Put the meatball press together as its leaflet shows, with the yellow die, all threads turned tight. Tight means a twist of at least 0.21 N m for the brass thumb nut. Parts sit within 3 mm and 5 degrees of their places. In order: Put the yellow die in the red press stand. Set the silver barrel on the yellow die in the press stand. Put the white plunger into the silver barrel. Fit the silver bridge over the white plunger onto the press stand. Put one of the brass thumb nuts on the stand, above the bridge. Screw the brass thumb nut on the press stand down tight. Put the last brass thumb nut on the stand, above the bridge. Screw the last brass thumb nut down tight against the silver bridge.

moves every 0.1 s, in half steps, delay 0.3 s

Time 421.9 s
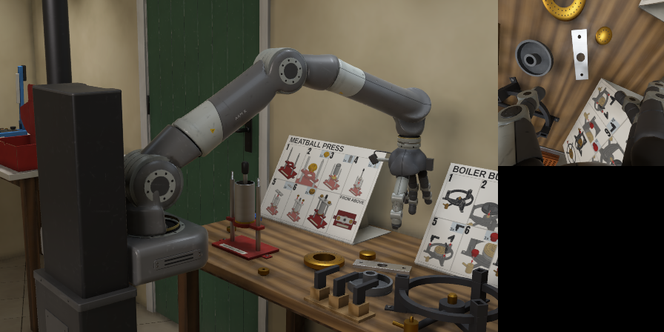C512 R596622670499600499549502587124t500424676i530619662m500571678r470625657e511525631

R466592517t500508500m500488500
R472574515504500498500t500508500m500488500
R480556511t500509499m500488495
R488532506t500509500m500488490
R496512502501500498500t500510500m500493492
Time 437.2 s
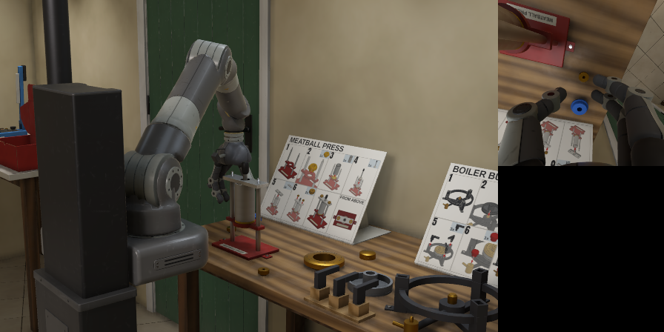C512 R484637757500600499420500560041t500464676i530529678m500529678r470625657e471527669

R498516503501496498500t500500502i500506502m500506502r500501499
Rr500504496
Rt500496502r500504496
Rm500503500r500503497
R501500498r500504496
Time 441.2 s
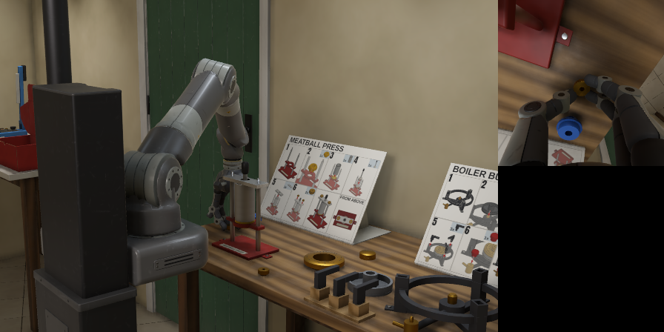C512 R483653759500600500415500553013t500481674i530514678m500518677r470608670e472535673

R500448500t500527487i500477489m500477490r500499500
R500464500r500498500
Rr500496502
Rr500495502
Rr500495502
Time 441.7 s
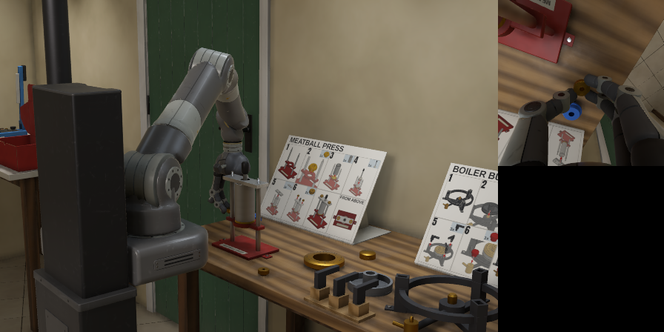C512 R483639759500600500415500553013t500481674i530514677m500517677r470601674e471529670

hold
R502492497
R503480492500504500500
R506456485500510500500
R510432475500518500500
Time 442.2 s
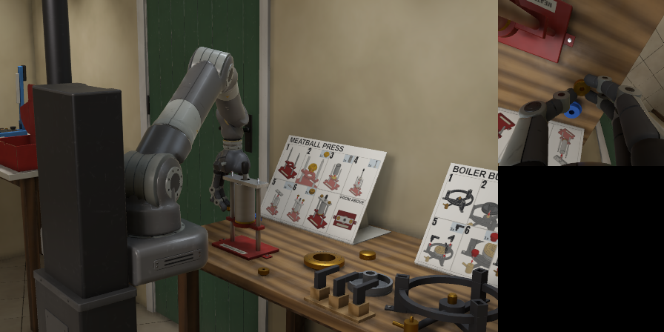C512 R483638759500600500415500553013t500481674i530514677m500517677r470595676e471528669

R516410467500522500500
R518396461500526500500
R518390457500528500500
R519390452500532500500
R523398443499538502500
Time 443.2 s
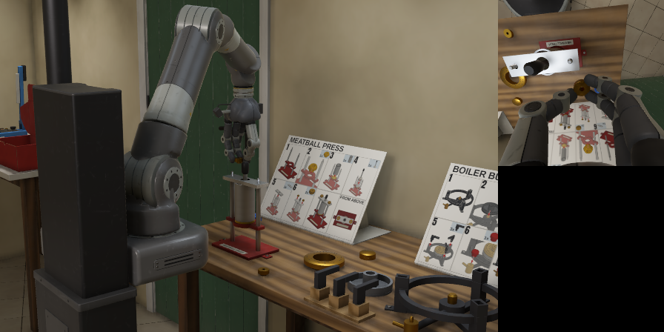C512 R493593735501600502457498590013t500481674i530514677m500517677r470595676e464500642

R544488404500564500500
R537508413500558500500
R529520432499546502500t500526488m500476489
R521522453499532502500
R511516474500518500500
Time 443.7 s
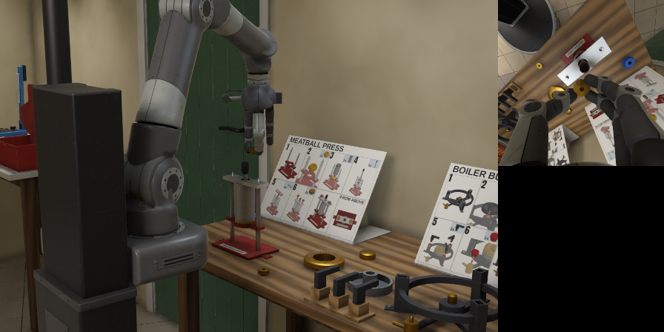C512 R504586710502600503515497599013t500481674i530514677m500517677r470595676e459490624

R505508489
R501502498t500524489i500479490m500478490r500499501
Rt500519493i500483493m500482493r500498501
Rt500517493i500484493m500483493
R497502500r500499500
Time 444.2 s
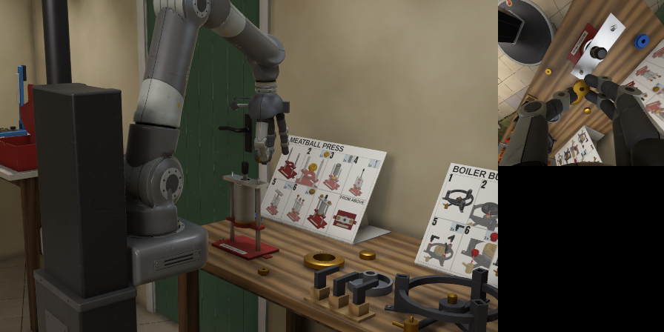C512 R507589703502600503530497595013t500481674i530514677m500517677r470595676e458489621

R496508502t500518492i500485493m500484493r500501500
R493516503
R490528503500502500500
R490534503
R492536504503500500500
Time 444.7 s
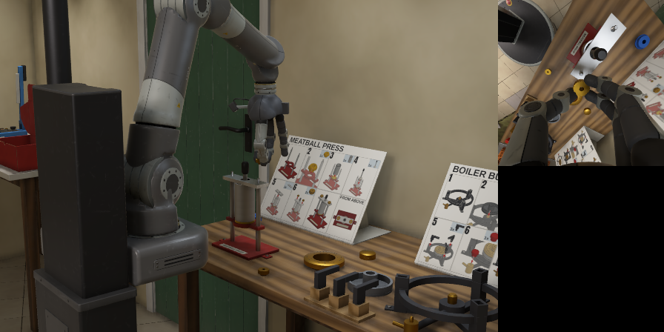C512 R507591703502600502530497595013t500480675i530514677m500517677r470594677e458490621

R494532501
R498526499t500520492i500484493m500483493
R500520500t500519492
R500516500500502500500i500485493m500484493
R498508499500508500500
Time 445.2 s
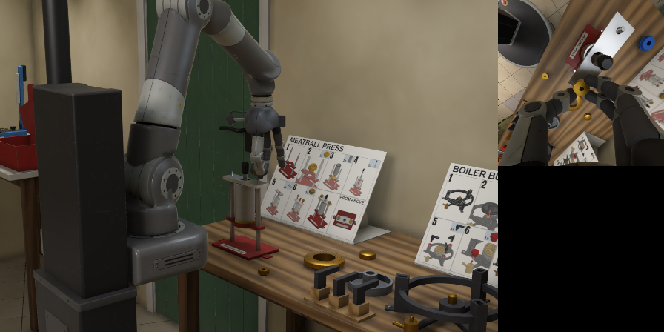C512 R505600704502600503531496595013t500480675i530514677m500517677r470595677e459490623

R498504496500518500500
R498500496500532500500
R495498497500548500500t500520492i500484493m500482492
R493500495500556500500t500523490i500482492m500480491
R493500495500558500500t500526488i500480491m500478490
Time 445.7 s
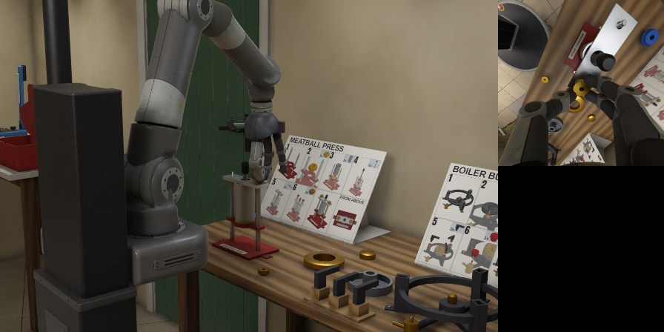C512 R505603703502600503544496590014t500480675i530514677m500517677r470595677e459491624

R492500497500554500500t500527487i500479490m500476489
R494498498500544500500
R496498499500530500500
R497498500500514500500
hold
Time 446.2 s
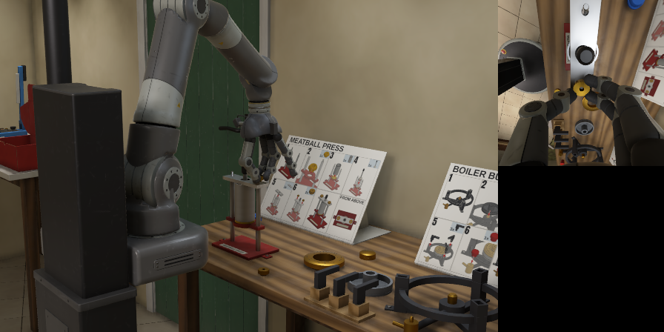C512 R504603702504600501581496558013t500481675i530513677m500517677r470595677e457490624

hold
Rt500514494i500489495m500488495
Rt500501500i500499500m500499500
R497500500t500498500i500501500m500501500
Rt500497500i500502500m500502500
Rt500497500i500503500m500503500
R500500500t500492500i500511500m500508500r500509496
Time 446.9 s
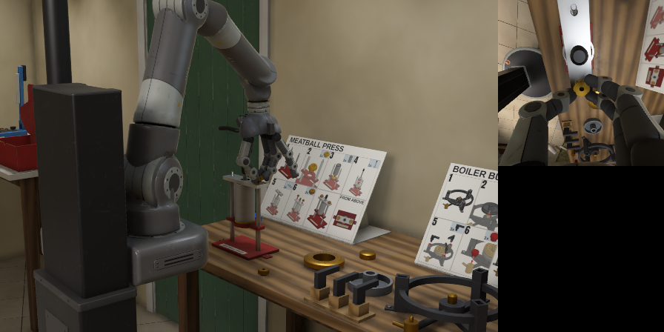C512 R503603702504600501585496553016t500479675i530515678m500519678r470595677e457490624

Rt500485500i500520500m500516500r500517491
Rt500488500i500517500r500521487
Ri500509500m500507500r500518488
Rr500514489
R501500516499500502500r500509492
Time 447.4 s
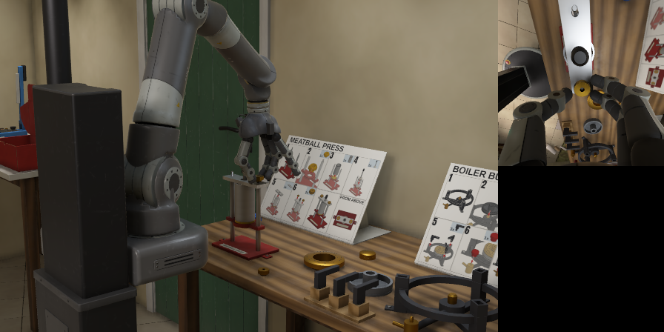C512 R503603702504600501585496553042t500467676i530532678m500533678r470609669e457490624

R503498541498500506500r500506495
R506500553497500508500
R510500549
R518500537
R529500525t500503500
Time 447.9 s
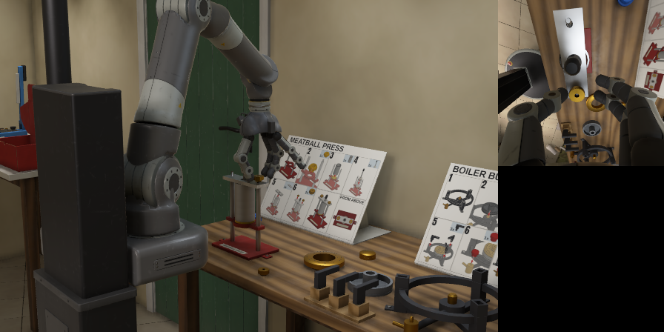C512 R504603709500600500585500553048t500463676i530534678m500534678r470625657e460493630

R540500513t500504500
R543500498t500504500
R541500480t500504499
R535500464t500503500
R518500457t500499500
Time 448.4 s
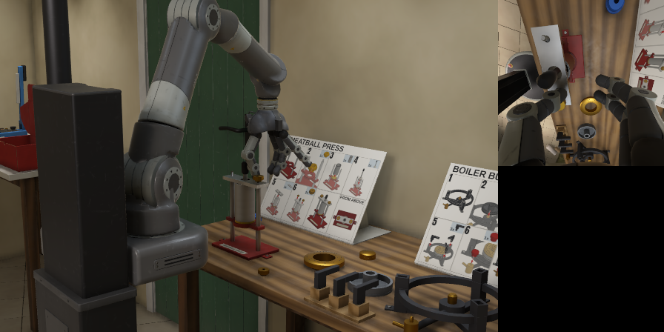C512 R510603716500600500585501553047t500464676i530534678m500534678r470625657e464497637

R501500457t500497501
R483502461t500495501
R470502469t500494501
R460502484t500493502
R454500499t500492502
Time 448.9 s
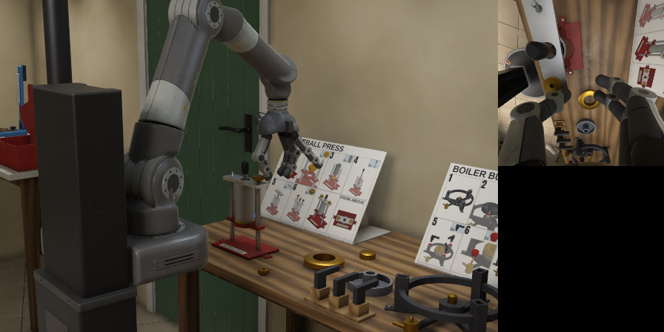C512 R514602706500600500585500553041t500470675i530534678m500534678r470625657e463494631

R456500518t500491502
R464500533
R482500539
R501500537t500501499
R515500535t500503499
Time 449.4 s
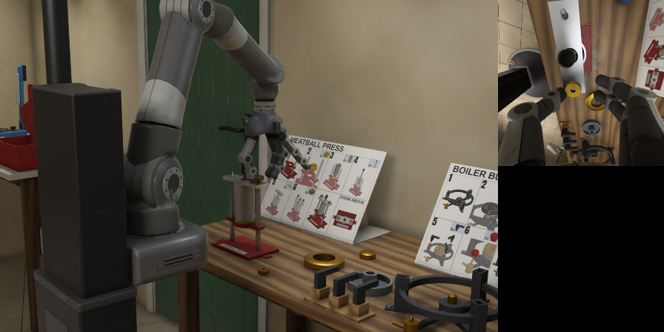C512 R504603707500600500585500553051t500460677i530534678m500534678r470625657e460493629

R528500527t500505499
R537500514t500505499
R543500498t500506499
R541500480t500506499
R537500462t500504499
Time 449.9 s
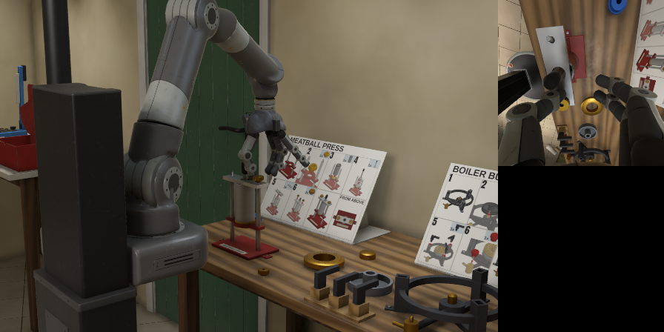C512 R508603716500600499585501553050t500461676i530534678m500534678r470625657e463497636

R520500455
R500502456
R482500463t500497501
R471500472
R462500485t500494502
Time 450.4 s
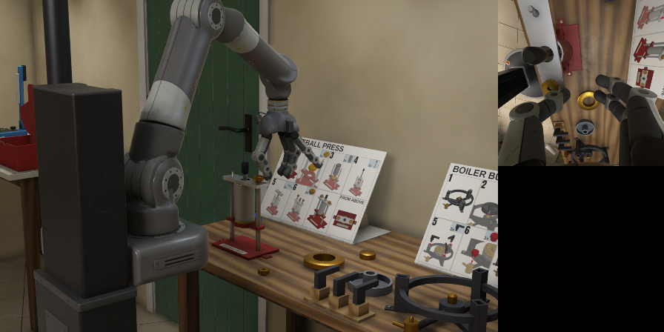C512 R515603708500600500585500553042t500469674i530534678m500534678r470625657e464495632

R454500499t500492502
R456502518t500492502
R465502536t500494501
R484502540
R501500540
